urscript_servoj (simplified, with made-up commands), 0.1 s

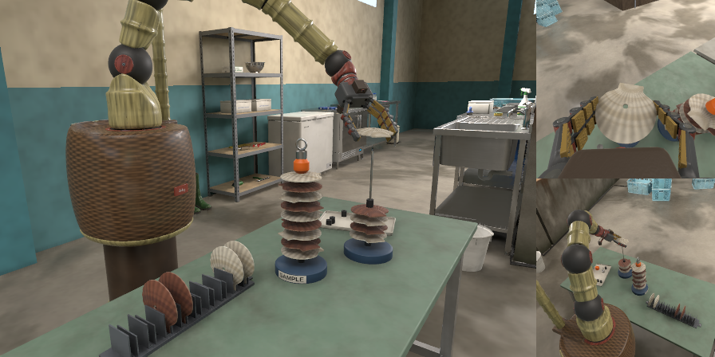R joints -29 19 52 60 -61 49 112, 740 187 353, 54 -45 -71, -64 -77 0, 103. Torso joints 376. Base. Camera 986 -879 490, -46 85 -24, 88 47 -2
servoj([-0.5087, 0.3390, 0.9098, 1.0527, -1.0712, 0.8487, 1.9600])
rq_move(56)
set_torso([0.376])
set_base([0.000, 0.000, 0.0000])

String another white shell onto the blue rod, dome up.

servoj([-0.5088, 0.3460, 0.9118, 1.0481, -1.0746, 0.8477, 1.9652])
rq_move(74)
set_base([0.000, 0.000, -0.0002])
